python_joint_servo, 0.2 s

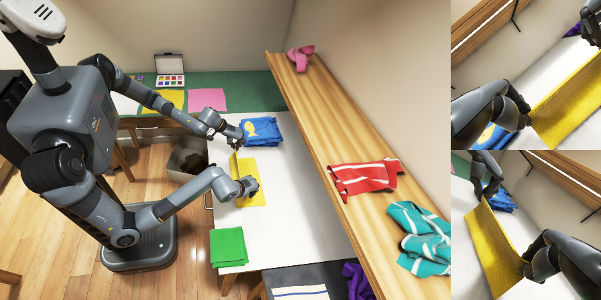R joints 13 14 -13 105 24 -67 -8, 605 -152 916, 13 8 -99, 87 47 15, 0, tips 17 36 124, 24 50 125, 6 52 125, -13 48 121. L joints 24 30 -43 104 6 -64 48, 609 86 920, 16 -3 -99, -97 16 -16, 0, tips 13 -37 124, 24 -48 124, 6 -51 126, -13 -48 121. Torso joints 721. Base. Camera 414 -576 1721, 13 62 -77, 99 -15 5
right.servo_j([0.219, 0.243, -0.223, 1.826, 0.420, -1.178, -0.134])
right.gripper.move(0.000)
right.move_thumb(0.017, 0.036, 0.124)
right.move_index(0.024, 0.050, 0.125)
right.move_middle(0.006, 0.052, 0.125)
right.move_ring(-0.013, 0.048, 0.121)
left.servo_j([0.416, 0.531, -0.746, 1.810, 0.112, -1.120, 0.830])
left.gripper.move(0.000)
left.move_thumb(0.013, -0.037, 0.124)
left.move_index(0.024, -0.048, 0.124)
left.move_middle(0.006, -0.051, 0.126)
left.move_ring(-0.013, -0.048, 0.121)
torso.move(0.721)
base.move(0.000, 0.000, 0.000)

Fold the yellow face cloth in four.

right.servo_j([0.305, 0.227, -0.240, 1.719, 0.361, -1.227, -0.066])
right.move_thumb(0.023, 0.076, 0.103)
right.move_index(0.022, 0.026, 0.112)
right.move_middle(0.006, 0.039, 0.118)
left.servo_j([0.505, 0.517, -0.750, 1.713, 0.225, -1.161, 0.798])
left.move_thumb(0.023, -0.076, 0.103)
left.move_index(0.022, -0.026, 0.113)
left.move_middle(0.006, -0.036, 0.117)
